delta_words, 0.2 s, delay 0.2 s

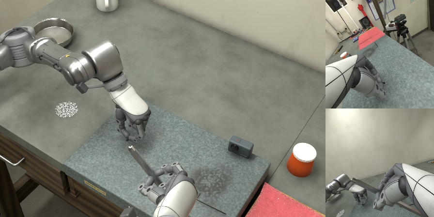R -4 808 577, -45 52 73, 76 -21 62, 0, tips 18 41 123, 19 62 124, 7 49 67, -11 46 60. L -71 1013 852, -7 99 -9, -83 -1 55, 0, tips 19 -44 122, 20 -59 124, 7 -48 70, -11 -45 63. Camera 1092, 1 73 69, 100 -2 0

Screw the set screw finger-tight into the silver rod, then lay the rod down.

R right 0t503529483i505474483m500500500r500500500 L left 7 up 80 near 42 tipaway 7 ccw 5 tipright 15t500496498i501504498m500500500r500500500
